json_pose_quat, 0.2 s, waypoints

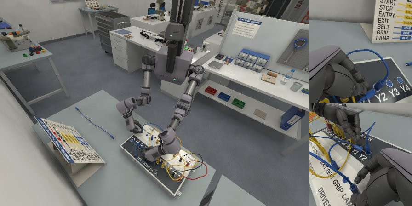R 562 -38 77, -33 61 -72, 94 30 -17, 9, tips 15 29 125, 22 64 126, 5 43 73, -11 40 65, -27 38 58. L 696 59 87, -41 -61 -68, -90 37 21, 0, tips 12 -42 125, 20 -46 124, 5 -45 62, -12 -43 56, -28 -40 51. Base. Camera 1112 242 936, -69 -24 -68, -38 92 6
{"right": {"position": [0.562, -0.038, 0.077], "rotation": [0.340, -0.571, -0.732, -0.150], "gripper": 0.009, "thumb": [0.015, 0.029, 0.125], "index": [0.022, 0.064, 0.126], "middle": [0.005, 0.043, 0.073], "ring": [-0.011, 0.040, 0.065], "little": [-0.027, 0.038, 0.058]}, "left": {"position": [0.696, 0.059, 0.087], "rotation": [0.376, 0.544, -0.739, 0.134], "gripper": 0.000, "thumb": [0.012, -0.042, 0.125], "index": [0.020, -0.046, 0.124], "middle": [0.005, -0.045, 0.062], "ring": [-0.012, -0.043, 0.056], "little": [-0.028, -0.040, 0.051]}, "base": [0.000, 0.000, 0.000]}

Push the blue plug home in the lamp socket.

{"right": {"position": [0.562, -0.037, 0.078], "index": [0.022, 0.063, 0.126], "middle": [0.005, 0.043, 0.074], "ring": [-0.011, 0.040, 0.066], "little": [-0.027, 0.038, 0.059]}, "left": {"thumb": [0.017, -0.061, 0.118], "index": [0.019, -0.030, 0.116], "middle": [0.005, -0.045, 0.063]}}
